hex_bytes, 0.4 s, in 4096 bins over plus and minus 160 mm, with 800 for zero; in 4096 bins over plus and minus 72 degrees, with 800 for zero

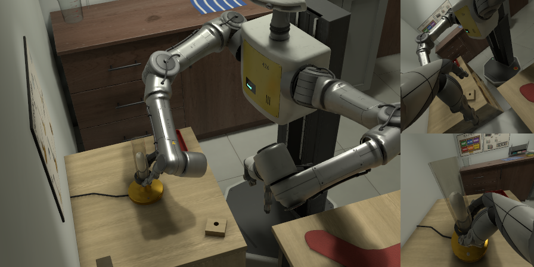R -237 1147 1162, -71 71 -4, -7 -1 100, 53, tips 13 15 134, 26 84 135, 7 85 135, -12 47 60. L 116 965 903, 0 100 0, 24 0 -97, 104, tips 9 10 133, 25 -108 136, 7 -112 135, -11 -44 71. Base. Camera 1228, -3 64 76, 100 5 0

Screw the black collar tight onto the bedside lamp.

8067F77FE7B17F985770E7F57B380180282E8017FF82F8028008008007FC7F77FC800800800000800800800800800800800800800800800800800800800
